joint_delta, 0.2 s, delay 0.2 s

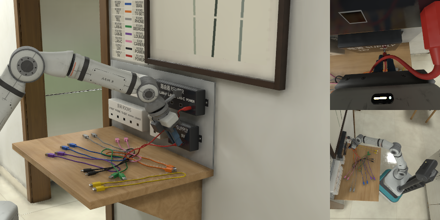R joints -19 28 82 15 40 -28, 701 261 84, 41 32 -85, 62 -78 1, 10. Torso joints 264. Base. Camera 754 -1305 564, -6 97 -23, 100 6 0

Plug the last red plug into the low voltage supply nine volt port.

R496516476496504507490 B500500500
